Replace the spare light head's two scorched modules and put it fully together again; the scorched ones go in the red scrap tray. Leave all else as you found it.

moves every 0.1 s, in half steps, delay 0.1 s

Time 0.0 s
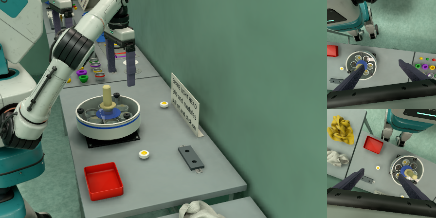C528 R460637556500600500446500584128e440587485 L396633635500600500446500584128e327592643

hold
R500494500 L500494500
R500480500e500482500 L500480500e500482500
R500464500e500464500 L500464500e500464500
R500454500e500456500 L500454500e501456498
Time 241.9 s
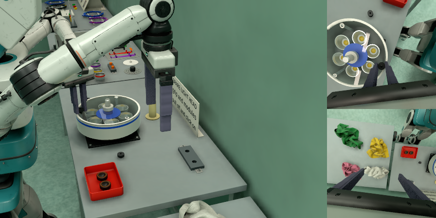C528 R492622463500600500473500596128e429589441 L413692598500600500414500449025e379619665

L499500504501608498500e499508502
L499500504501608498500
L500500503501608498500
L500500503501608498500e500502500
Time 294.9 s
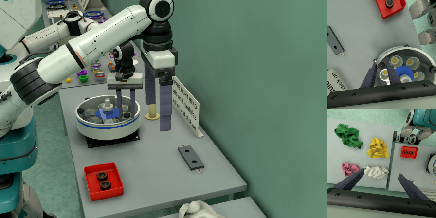C528 R492622463500600500473500596128e429589441 L460693588500600500403500477035e408614641

L500500500500390500500
L500500500500390500500e495478493
L500500500500392500500
L500500500501392498500
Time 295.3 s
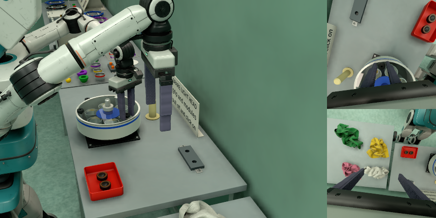C528 R492622463500600500473500596128e429589441 L460693588500600500451500413035e407610639

L500500500501390498500
L500500500500390500500
L500500500500392500500
L500500500500392500500e497476487
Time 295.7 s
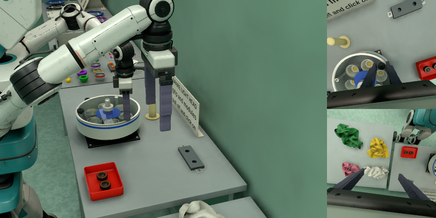C528 R492622463500600500473500596128e429589441 L460693588500600500532501405035e407606637

L498498499500390500500
L500498500500390500500
L500500500500392500500
L500500500500392500500
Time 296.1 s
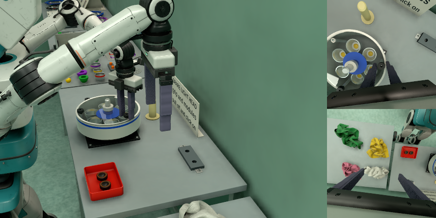C528 R492622463500600500473500596128e429589441 L460692588500600500592500460035e406601634

L500500500500394500483
L500500500500410500500e496476479
L500500500500430500500
L500500500500460500500
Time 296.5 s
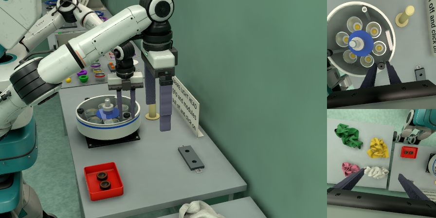C528 R492622463500600500473500596128e429589441 L460693588500600500595500531035e405596631

hold
hold
hold
hold
L502500501500500500490
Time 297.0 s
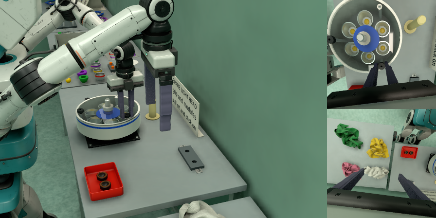C528 R492622463500600500473500596128e429589441 L460693588500600500591500542025e405596630

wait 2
L502500501500528500500
L502500501500558500500
L502500501500584500500
L502500501500600500500
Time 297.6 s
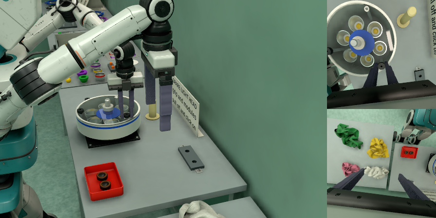C528 R492622463500600500473500596128e429589441 L460693588500600500600500504025e406599633

L502500501500608500500
L502500501500610500500
L502500501500608500500
L502500501500608500500
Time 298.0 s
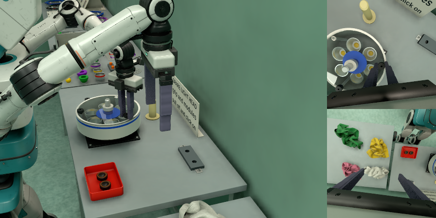C528 R492622463500600500473500596128e429589441 L460693588500600500571500429025e407604636

L502500501500610500500e502516510
L502500501500610500500
L502500501500610500500
L502500501500610500500
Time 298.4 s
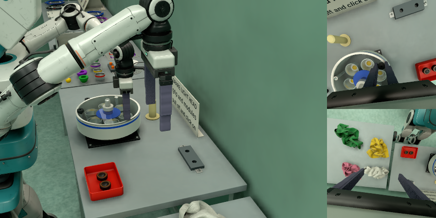C528 R492622463500600500473500596128e429589441 L460693588500600500495500400025e407609639

L502500501500608500500
L502500501500608500500e501512506
L502500501500610500500
L502500501500610500500
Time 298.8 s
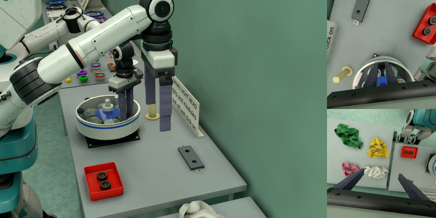C528 R492622463500600500473500596128e429589441 L460693588500600500423500437025e407612640

L502500501500608500500
L502500501500608500500
L502500501500610500500e500508503
L502500501500610500500
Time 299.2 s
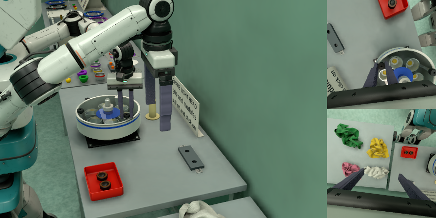C528 R492622463500600500473500596128e429589441 L460693588500600500401500515025e408616641

L502500501500610500500
L502500501500608500500
L502500501500608500500
L502500501500610500500
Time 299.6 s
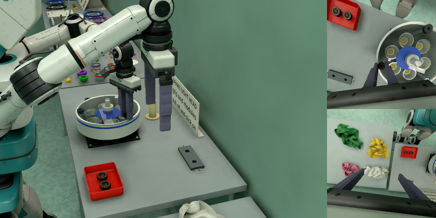C528 R492622463500600500473500596128e429589441 L460693588500600500444500583025e408619642

L502500501500610500500e503506500
L502500501500606500500
L502500501500590500500
L502500501500566500510
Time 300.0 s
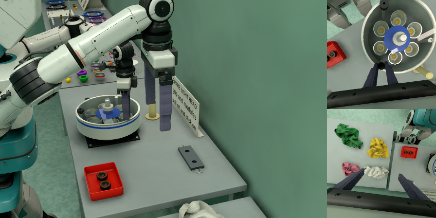C528 R492622463500600500473500596128e429589441 L460693588500600500518500598025e408621643

L502500501500514500500
L502500501500460500500
L502500501500422500500
L500500500500404500500e497484497
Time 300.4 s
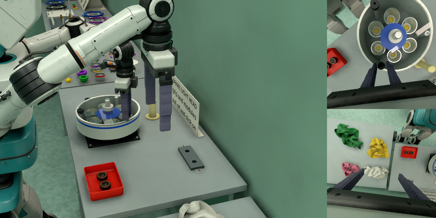C528 R492622463500600500473500596128e429589441 L460693589500600500499500600035e408621643

L500500497500398500500
L500500497500396500500
L500500500499396502500
L500500500499398502500
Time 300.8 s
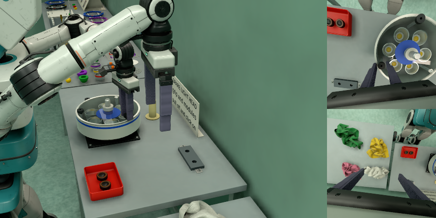C528 R492622463500600500473500596128e429589441 L460693588500600500428500570035e408618642

L500500500500398500500e498484496
L498500499500398500500
L498500499500396500500
L500500500500396500500
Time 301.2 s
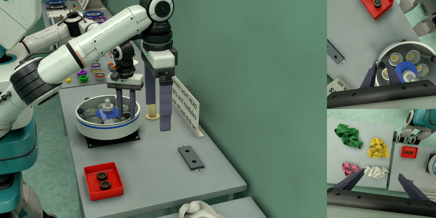C528 R492622463500600500473500596128e429589441 L460693588500600500400500499035e408616641

L502498501500398500500e498484496
L500500500500398500500
L500500500500396500500
L500500500500396500500e498482493
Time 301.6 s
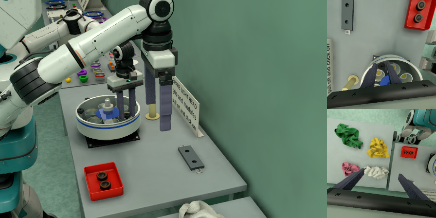C528 R492622463500600500473500596128e429589441 L460693588500600500430500428035e408613640

L500500500500398500500
L500500500500398500500
L500500500500396500500
L500500500500396500500e499478489
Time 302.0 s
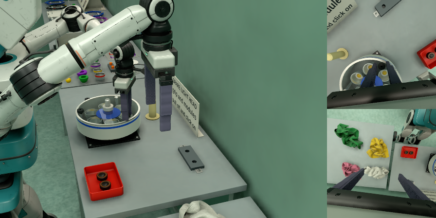C528 R492622463500600500473500596128e429589441 L460693588500600500502500400035e407609639

L500500500500398500500
L500500500500398500500
L498500499502398501500
L500500500502396501500
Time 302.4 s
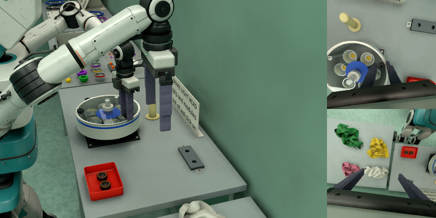C528 R492622463500600500473500596128e429589441 L460693588500600500572500430035e407605636

L500498500500396500500
L500500500500398500500e495474483
L500500500500398500500
L500500500500400500483
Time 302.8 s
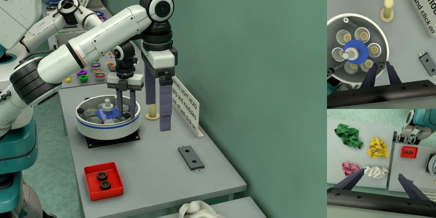C528 R492622463500600500473500596128e429589441 L460693588500600500600500502035e406599633

L498500499500414500500
L500500500500434500500
L500500500500464500500
hold
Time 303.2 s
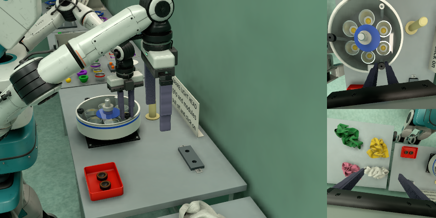C528 R492622463500600500473500596128e429589441 L460693588500600500587500549025e405596631

hold
L502500501500500500500
L502500501500500500490
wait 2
L502500501500528500500
L502500501500558500500
L502500501500582500500
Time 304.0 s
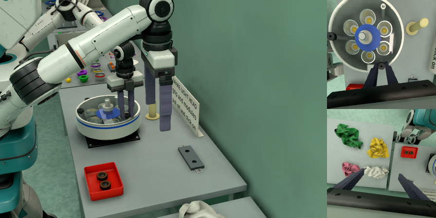C528 R492622463500600500473500596128e429589441 L460693588500600500593500536025e406598632

L502500501500600500500
L502500501500608500500
L502500501500608500500
L502500501500608500500
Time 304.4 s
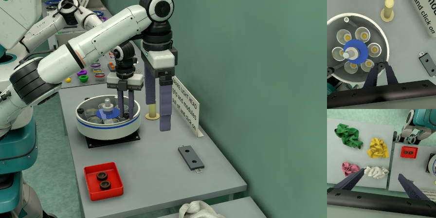C528 R492622463500600500473500596128e429589441 L460693588500600500593500463025e406603636

L502500501500610500500e502516510
L502500501500608500500
L502500501500608500500
L502500501500608500500
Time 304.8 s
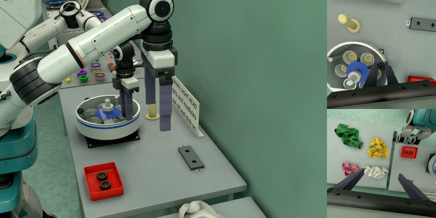C528 R492622463500600500473500596128e429589441 L460693588500600500536500407025e407607638

L502500501500608500500
L502500501500608500500
L502500501500610500500e501514506
L502500501500610500500
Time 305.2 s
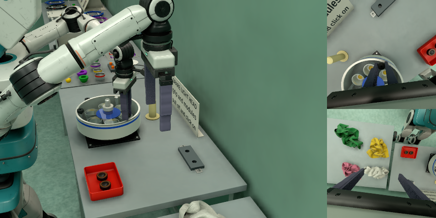C528 R492622463500600500473500596128e429589441 L460693588500600500456500410025e407611640

L502500501500608500500
L502500501500608500500
L502500501500608500500e501512506
L502500501500608500500
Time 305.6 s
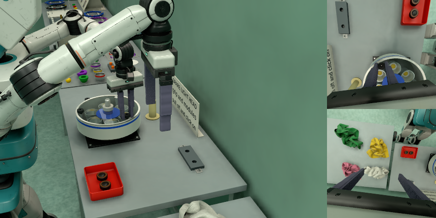C528 R492622463500600500473500596128e429589441 L460693588500600500404500472025e408615641

L502500501500608500500
L502500501500608500500
L502500501500608500500e502510501
L502500501500608500500
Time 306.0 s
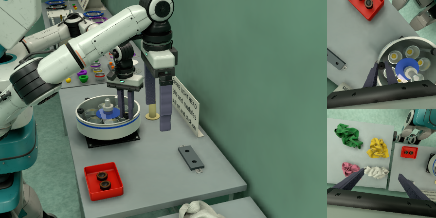C528 R492622463500600500473500596128e429589441 L460693588500600500415500552025e408618642

L502500501500608500500
L502500501500610500500
L502500501500608500500e502508501
L498500499500594500500
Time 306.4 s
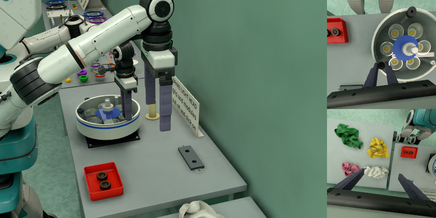C528 R492622463500600500473500596128e429589441 L461693588500600500479500598025e408621643

L497500500500572500500
L497500500500544500500
hold
hold
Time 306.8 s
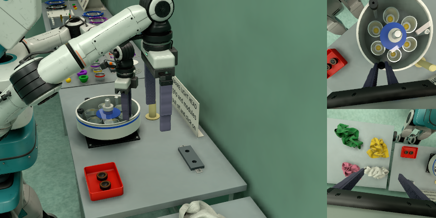C528 R492622463500600500473500596128e429589441 L460693588500600499521501598025e408622643

L499500502500504500515
hold
hold
hold
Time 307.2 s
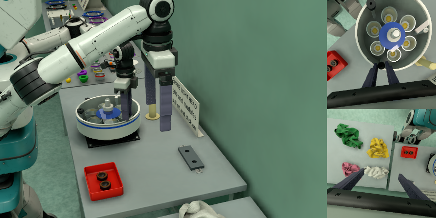C528 R492622463500600500473500596128e429589441 L460693588500600499522500597040e408622643

L500498500
L500484500
L499468502500498500500
L498466519500490500500
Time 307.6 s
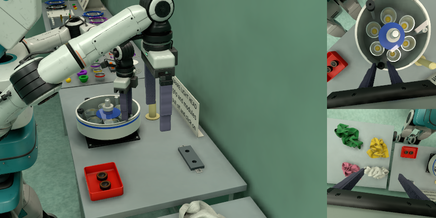C528 R492622463500600500473500596128e429589441 L460691588500600499523501597040e408620643

L494472539500478500500
L488480565502456501500
L483486584500438500500e451486545
L477492595500426500500
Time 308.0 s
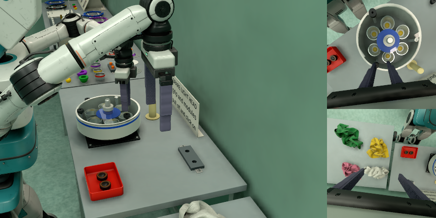C528 R492622463500600500473500596128e429589441 L458685599500600500498500600040e400617651

L473496597500418500500
L469502596500416500500
L463506596502416501500
L457508594500416503500
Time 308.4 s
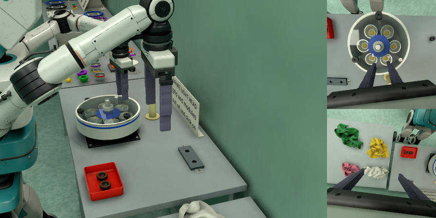C528 R492622463500600500473500596128e429589441 L452684621501600500440501580040e386619661

L454510589499416502500e430508536
L449514588500416500500e428510532
L446516585502418501500e425516529
L442520581502418501500e420520525
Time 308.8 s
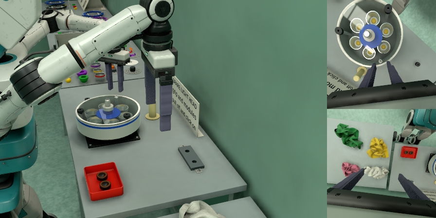C528 R492622463500600500473500596128e429589441 L442687641501600499404501528040e369622669

L437522578502416501500
L432524574502416501500
L431528570500416500500
L429532566500416500500
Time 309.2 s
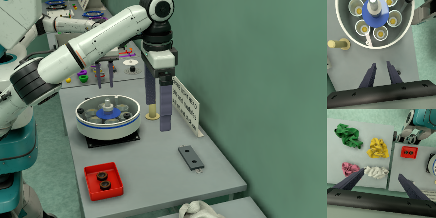C528 R492622463500600500473500596128e429589441 L427692658501600500407500464040e351628673

L428536560502418501500
L429544556502418501500
L433550548500418500500
L448552535500422500500
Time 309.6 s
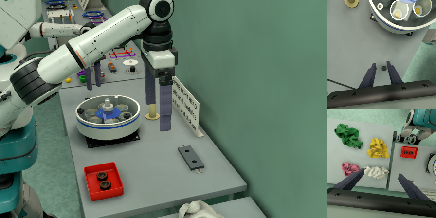C528 R492622463500600500473500596128e429589441 L412701671501600500446500416040e334635672

L465548524502430501500
L483538512502450501500
L492526504500470500500
L497512500500486500500
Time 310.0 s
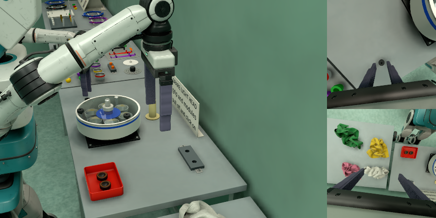C528 R492622463500600500473500596128e429589441 L405711675500600500489500401040e330637671

L500504500
L502500501500500500500
hold
hold
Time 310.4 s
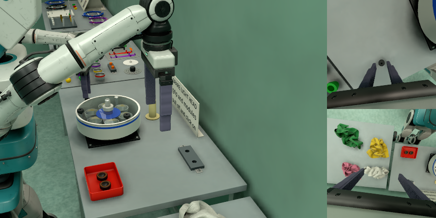C528 R492622463500600500473500596128e429589441 L405712675500600500493500400040e330637671

L501508498
L501518498
L500526500
L500530500
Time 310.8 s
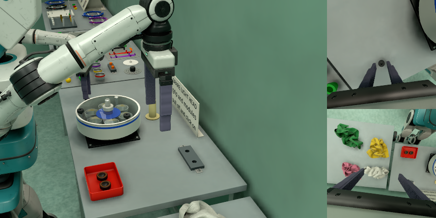C528 R492622463500600500473500596128e429589441 L405714675500600500493500400040e331637671

L500524500
L500516500
hold
hold
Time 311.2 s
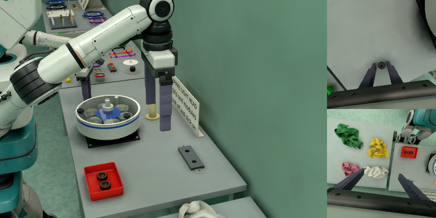C528 R492622463500600500473500596128e429589441 L405719675500600500493500400040e331637671

L500500500500500500478
hold
hold
hold
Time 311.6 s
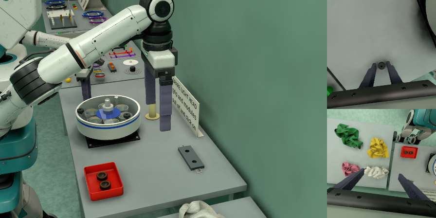C528 R492622463500600500473500596128e429589441 L405719675500600500493500400025e331637671

hold
hold
L501490498
L505476497500494500490
L514460486500474500500
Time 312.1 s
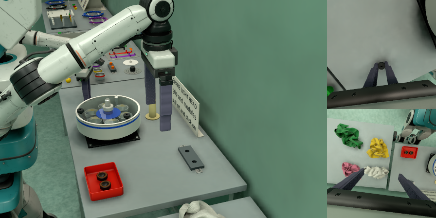C528 R492622463500600500473500596128e429589441 L405718675500600500494500400024e331637671

L528448471499450502500
L545438457499426502500
Re500500500 L557434443500410500500e558472508
L563438435500402500500
